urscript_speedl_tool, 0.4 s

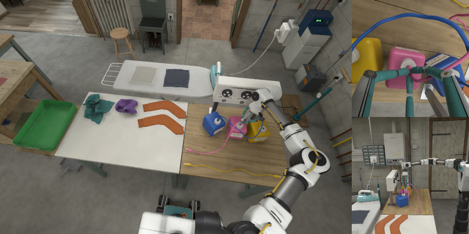R 435 951 556, -17 98 1, -88 -16 45, 7, tips 0 -10 199, 10 3 199, -9 3 199. Base. Camera 1145, -1 85 53, 100 1 0

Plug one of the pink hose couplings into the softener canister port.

speedl(in_tool([0.000, 0.000, 0.000, 0.00, 0.00, 0.00]), a=5)
rq_move(214)
set_thumb([0.000, -0.011, 0.000])
set_index([0.017, 0.012, 0.003])
set_middle([-0.014, 0.009, 0.002])
set_base([0.000, 0.000, 0.000])
